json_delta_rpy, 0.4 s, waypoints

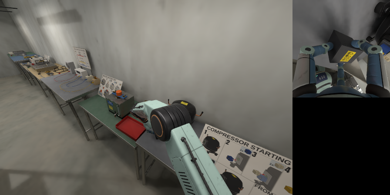R 557 66 67, -5 -57 -82, -7 -82 57, 56, tips 0 -31 144, 34 17 146, -34 17 146. Base. Camera 61 201 699, 83 -8 -55, -10 -99 0

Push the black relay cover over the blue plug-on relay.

{"arm": {"position": {"x": 0.0, "y": 0.0, "z": 18.0}, "rotation": {"roll": -0.1, "pitch": 0.0, "yaw": 0.0}, "grip": 0.29, "thumb": {"thumb_x": 0.0, "thumb_y": 21.4, "thumb_z": -9.1}, "index": {"index_x": -43.0, "index_y": -18.0, "index_z": -24.0}, "middle": {"middle_x": 43.1, "middle_y": -17.8, "middle_z": -24.0}}, "base": {"forward": -0.1, "left": 0.1, "turn_left": 0.0}}
